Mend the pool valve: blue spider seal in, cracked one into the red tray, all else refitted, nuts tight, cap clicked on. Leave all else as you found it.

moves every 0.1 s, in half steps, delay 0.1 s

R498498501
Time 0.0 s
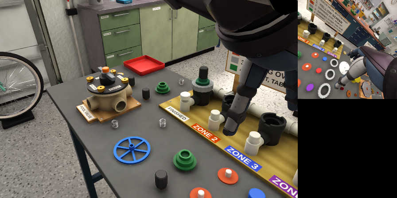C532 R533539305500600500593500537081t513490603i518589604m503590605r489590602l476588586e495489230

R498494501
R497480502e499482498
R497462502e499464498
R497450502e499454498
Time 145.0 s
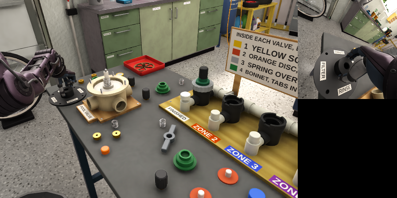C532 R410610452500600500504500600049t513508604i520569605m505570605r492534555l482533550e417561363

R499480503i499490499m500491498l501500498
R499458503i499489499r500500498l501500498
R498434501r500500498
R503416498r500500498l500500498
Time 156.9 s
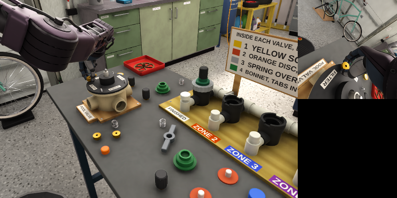C532 R442588436500600500427500568018t513523605i520553606m505553605r492536547l482535543e451532358

R495502503t501496500i500506500m500506500
Rt501493499i500510500m500510500r500500503l501498502
Rt500493499r500499503l501498503
Rt500496500r500499506l500499505
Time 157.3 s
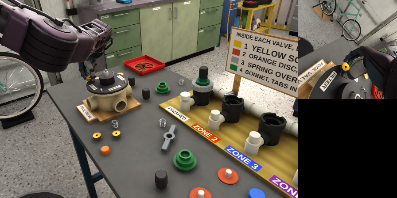C532 R441588436500600500428500569029t513517605i520558606m505559605r492535548l482535543e451532358

R494498502t499500500l500500503
R476498504l500500502
R461498506t500502500r500500502l500500501
R459498514l500500501
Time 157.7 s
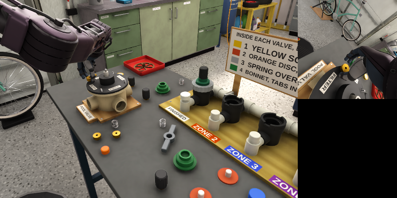C532 R440588437500600500428500569038t512513604i520564605m505564605r492534553l482533548e450532358

R469498525r500500502l500500501
R485498536t499507500l500500501
R502500537t496507500
R523500528l501500501
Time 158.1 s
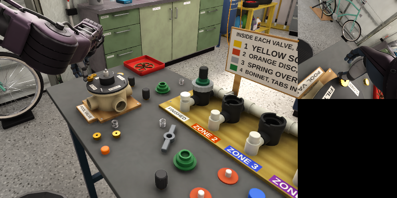C532 R434588440500600500428500569038t517513605i520564605m505564605r492533555l482533549e449534362

R532500513t495502500
R533500493t496499500
R525500477t497497500
R511500465t499496500
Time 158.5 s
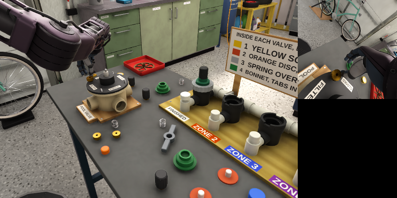C532 R439588443500600500428500569031t511520604i520564605m505564605r492533556l482533550e450534365

R494500466t501495500
R474500474t504495500
R462498489t506497500
R460498509t507501500
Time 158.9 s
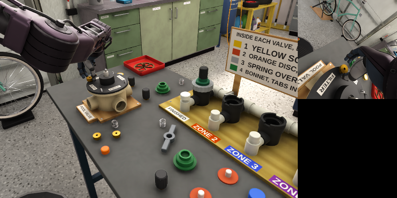C532 R440588437500600500428500569039t507512604i520564605m505564605r492533556l482533550e450533359

R467500526t506505500
R483500537t503507500
R501500538t499508500
R521500529t495506500
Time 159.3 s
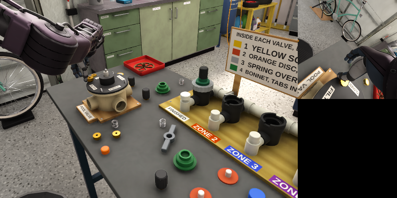C532 R434588440500600499428500569040t518511604i520564605m505564605r492533556l482533550e449534362

R533500514t493503500
R533500493t494500500
R527500475t496496500
R511500465t498494500
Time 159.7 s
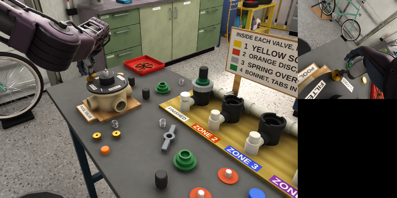C532 R439588444500600500428500569030t512521604i520564605m505564605r492533556l482533550e450534365

R493500464t501493501
R474500474t504494501
R462498489t506498501
R460500509t506501500
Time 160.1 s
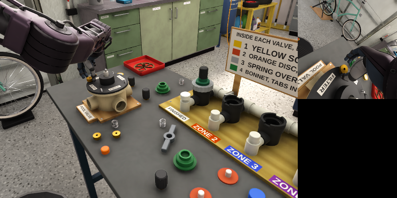C532 R440588437500600500428500569039t508512604i520564605m505564605r492533556l482533550e450533359

R469500525t505505500
R483500537t502507500
R501500538t498508500e502502532
R521500529t495507500
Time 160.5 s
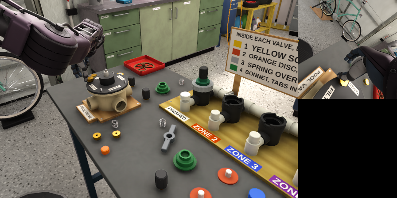C532 R434588440500600499428500569040t519511605i520564605m505564605r492533556l482533550e449535362

R533500514t493504500
R536500493t494500500
R527500475t495496500
R511500462t498495500
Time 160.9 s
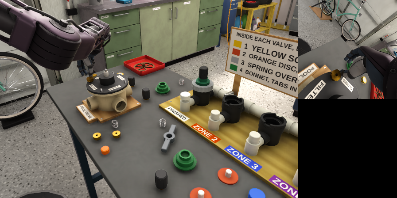C532 R439588444500600500428500569030t512521604i520564605m505564605r492533556l482533550e450534365

R499500462t500493500
R494498475t504492501
Rt506493501
Rt505497501
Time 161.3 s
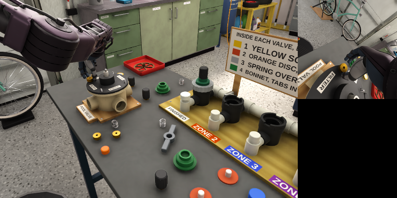C532 R441588437500600500428500569036t508515604i520564605m505564605r492533556l482533550e451532359

Rt502500500
Rt501502500
hold
R494500499
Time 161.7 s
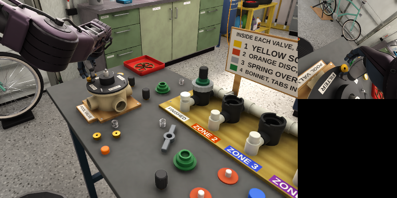C532 R441588437500600500428500569038t513513605i520564605m505564605r492533556l482533550e451532359

R479500497
R464500499
R460500512t501503500
R466500524
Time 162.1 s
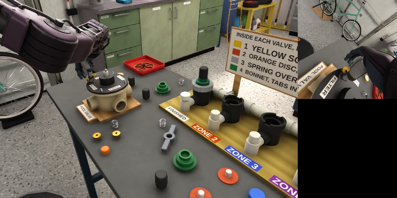C532 R438588436500600500428500569041t511510605i520564605m505564605r492533556l482533550e450532358

R482500538t500508500
R498498542t499513499
R520498535t495513499
R535498520502494499500t491512499
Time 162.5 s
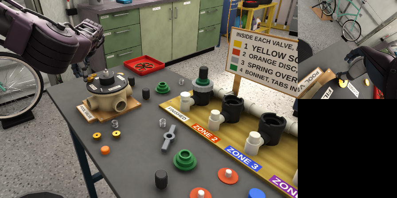C532 R434588441500600499428500569041t521510605i520564605m505564605r492533556l482533550e449535363

R538502492500480500500t493504499
R528500470500468500500t498498500
R518498458500462500500t500495500
R509498459500466500500t502502501i500495500m500495500e512482492
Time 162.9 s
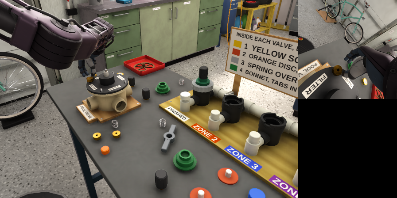C532 R441588441500600500420500560029t510522603i520564605m505564605r492533556l482533550e450533366

R503500472500478500500t503498501e510484493
R502500489t502499501i500495500m500495500
Ri500495500m500495500
Ri500495500m500495500
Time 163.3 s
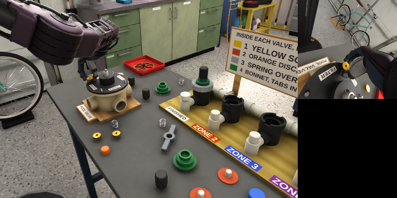C532 R442588435500600500411500546027t512520605i520559605m505559605r492533556l482533550e452531364

Rt500499500i500494500m500495500
Rt500502500i500499500m500499500
Rt500507499i499497499m500498499r500500499
Rt501512497i499496498m500496498r500500498l500500498
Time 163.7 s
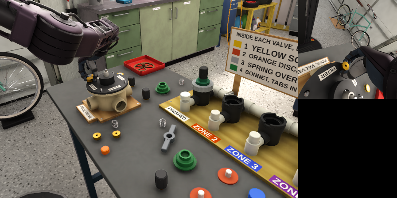C532 R442588436500600500411500546024t513518605i520555606m505555606r492533556l482533550e452531365

Rt501512497i499494498m500495498r500500497
Rt502517494i499490497m500491496l500500498
Rt503525490i498485495m499487494r500500498l500500498
R497498499499520498500r500500498
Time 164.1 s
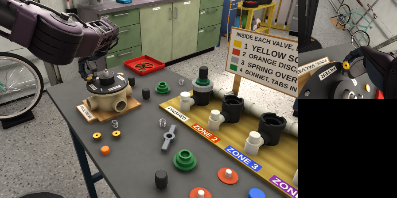C532 R443589436500600500411500546018t513525604i520555605m505555605r492533553l482533548e452531365

R497500499499556498500t503525490i497484495m499486494r500500498l500500498
R499498498500582500500t503518494i498488496m500491497r500500498
R499498498502590499500r500500498l501501498
R501498502502574499500t506521492i498488496m500489495r500500498
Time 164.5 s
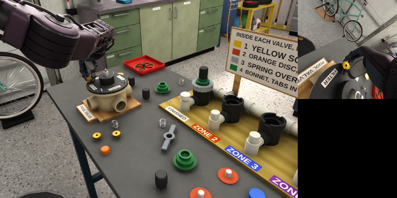C532 R442589435500600499431501572016t510525603i520553605m505554605r492533551l482533546e451530357

R499498503501540502500t506524490i497486495m500486494r500501498l500501498
Rt506525490
Rt505526489
Ri498485495r499501499l500501499
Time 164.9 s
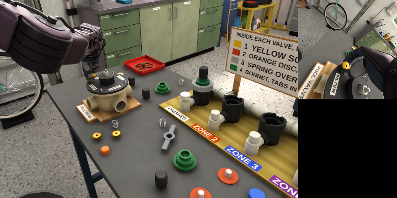C532 R442588435499600500459500591016t512525604i520553605m505553605r492534549l482534544e450529351

R500498500502504499500
R500500500499528498500
R500500500499556498500
R498500501499572498500t505525489r500501499
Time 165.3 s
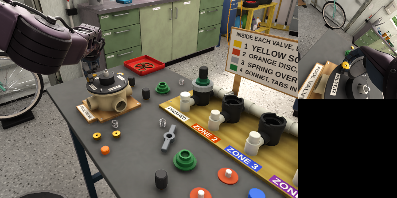C532 R442589435500600500465500594015t512525604i521553605m506553605r491535548l482535543e450529350

R498500501500570500500
R500500500500546500500
hold
Rt508525489m499486493r500501500
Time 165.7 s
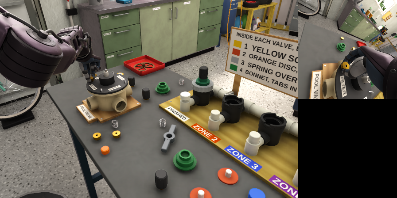C532 R442589435500600500508500600015t510525603i521553605m506554605r491536547l482535543e446534347

R501498502500500500500
hold
Rt504514496i498493498m499493497
Rt499500500i500499500m500500501r500499500
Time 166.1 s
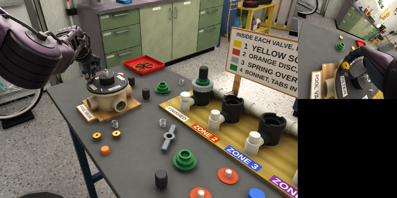C532 R442588435500600500510500600015t511525604i521553605m506553605r492536547l482535543e446534347

Rt499498500i500502500m500502500
R500500500t500496500i500504500m500504500
R500494500t501491500i500511499m500510499r500500501l500499501
R498482501t502491500i500511499m500508500r500500503l501497503
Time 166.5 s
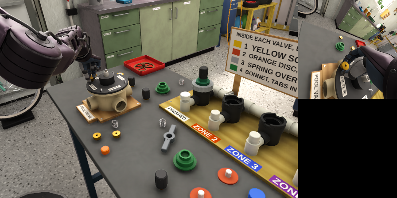C532 R442588435500600500510500600022t510522604i521556606m506557605r492535547l482535543e446534347

R501466497500504500500t502494501i499508500r500499503l500499503
R507452486500512500500i499502500r500499506l500499503
R518454465500520500500t501500500r500499504l500501503
R532470439500526500500i499498500r500500503
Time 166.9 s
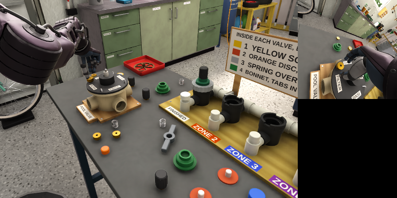C532 R444581433500600500515500599037t512514605i521565605m506564605r492534552l482533546e447531345

R541494419500530500500r500500502l500500502
R545514411500532500500
R546528413500532500500
R546536416500532500500r500500501l500500501
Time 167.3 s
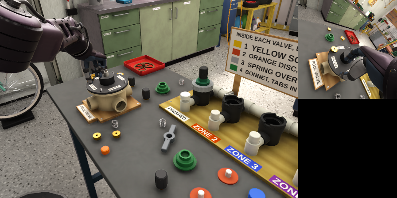C532 R453581417500600500536500593036t512515604i520563605m506564605r492534555l482534549e447519332

R545544419498534501500
R543550420497534499500
R541556423499534498500l501499501
R539562427500532500500
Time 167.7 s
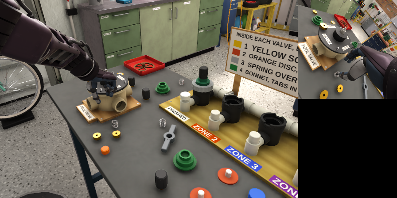C532 R462590400499600500557500582036t512515604i520563605m506564605r492534555l482534549e446511324

R533566436500532500500
R527566449499528498500
R517558468499522498500
R509542485499516498500
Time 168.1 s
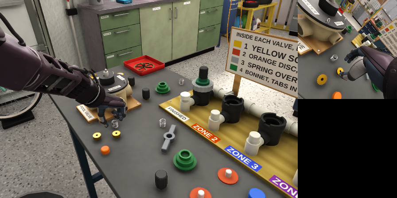C532 R469603387499600500573500568036t512515604i520563605m506564605r492534556l482533550e440516320

R502526496
hold
hold
hold
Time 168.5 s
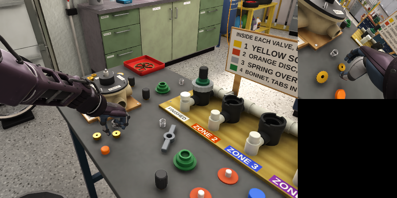C532 R470608386500600500576500565036t512515604i520563605m506564605r492534556l482533550e436522320

R498508504
R498518504
R498524504
R499522503t500504500i500495500m500495500
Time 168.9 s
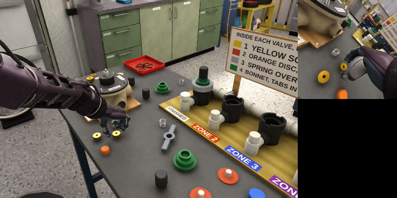C532 R470611386500600500576500565036t512515604i520563605m506564605r492534556l482533550e436524321

R498516501
Rt500504500m500495500
Rt500504500i500496500m500495500
Ri500496500m500495500
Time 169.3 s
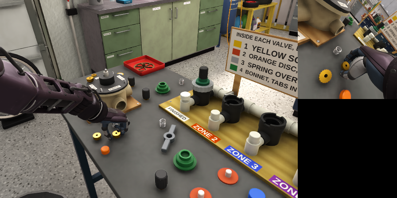C532 R470613386500600500576500565027t512519604i520559605m506559605r492534556l482533550e434527322

Rt500503500i500496500m500495500
Rt500503500i500496500m500495500
Rt500504500i500496500m500495500
Rt500499500i500495500m500499500
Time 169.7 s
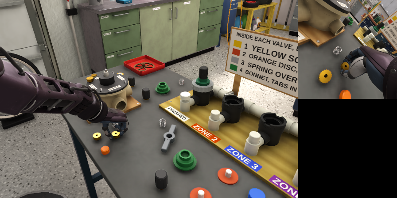C532 R470613386500600500576500565020t513521604i520554605m506553606r492534556l482533550e434527322

Rt500501500i500499500m500498499
R499492503t501507498i500499499m499497498r500500499l500500499
R499480503t501513497i499498499m499495498r500500497l500500498
R500458507500498500500t501510498m499496499
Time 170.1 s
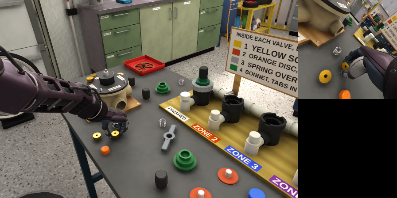C532 R470612386500600500576500565019t513521604i520553605m505552605r492534555l482533550e435527321

R500434514500494500500i499496499l501500498
R502418529500488500500i499495498m500494498r500500498l501500498
R504414547500478500500t500509498i499494498r500500498
R506422561500468500500t500511497m500493497r500500498l500500498
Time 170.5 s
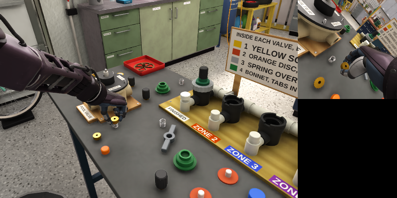C532 R470599390500600500572500569017t513522604i519553605m505552606r492534552l483533547e440517321

R505438563498464501500m500494497r500500498l500500498
R506452561498464501500r500500498
R507464555500464500500r500500498l500501498
R506470551501462502500
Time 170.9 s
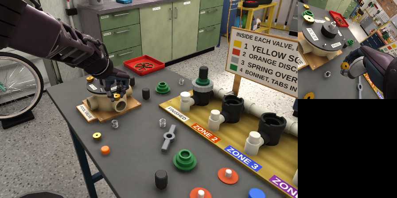C532 R472587403500600499553501585017t513523604i519553605m505552605r492534550l482533545e447509326

R505474549501462502500
R504478547500462500500r500501499l500501499
R503484546500462500500
R502486544502462499500
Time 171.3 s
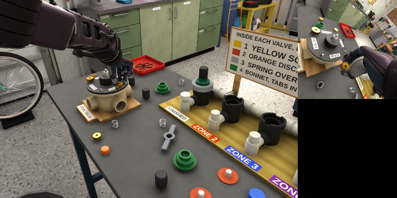C532 R473582412499600499529501596017t513523604i519553605m505552605r492534548l482534544e450510331

R501488542502462499500
R502490539500464500500r499501499l500501499
R503494538500462500500
R503496538500462500500
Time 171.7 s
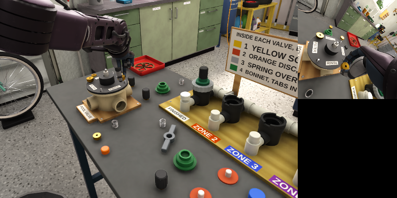C532 R474580421499600500502500600017t513523604i519553605m505552605r492535548l482535543e452516338

R502500537499462498500
R502504532499462498500
R501510531502462499500
R501516523502466499500
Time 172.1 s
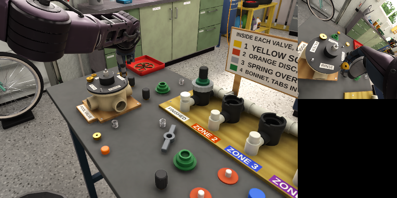C532 R475581428500600499475500597017t513523604i519553605m505552605r491536547l482535542e453522347

R500520514500472500500
R499516506499482498500
Rt499511497i500495499
R497500499500498500500
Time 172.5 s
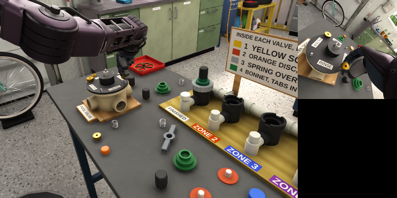C532 R475584430500600500459500591017t513523604i519553605m505552605r491536547l482535542e453526355

hold
hold
R497502502
R495508503
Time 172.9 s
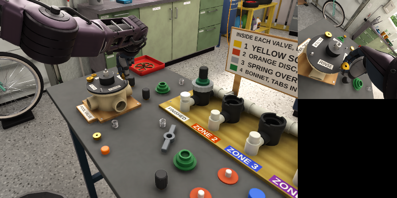C532 R475584430499600500459500591017t511523604i520552605m505552605r491536547l482535542e453526356

R497512502
R497512502
R498512501
R498510501
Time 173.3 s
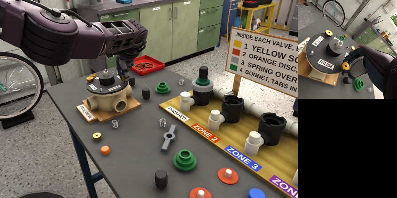C532 R475587431499600500459500591017t511523604i520552605m505552605r491536547l482535542e453527357

R498506501
hold
R498500501
Rt501512497i499495498m500495498
hold
R498500501499512498500
